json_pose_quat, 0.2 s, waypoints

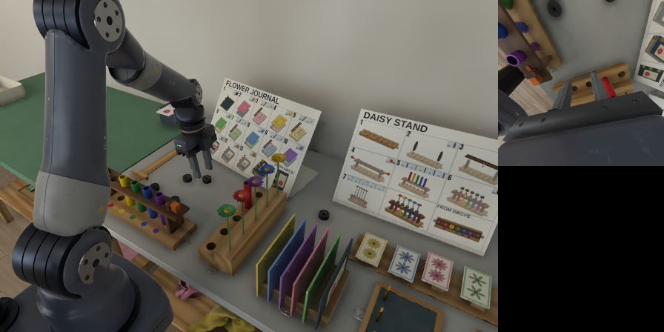R 479 73 172, -1 -13 -99, 100 -6 0, 37. Base. Camera -59 -439 727, 67 44 -60, 54 -84 -2
{"arm": {"position": [0.479, 0.073, 0.172], "rotation": [0.043, 0.728, 0.683, -0.047], "gripper": 0.037}, "base": [0.000, 0.000, 0.000]}

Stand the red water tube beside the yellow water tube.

{"arm": {"position": [0.503, 0.025, 0.173], "rotation": [0.048, 0.719, 0.692, -0.051]}}
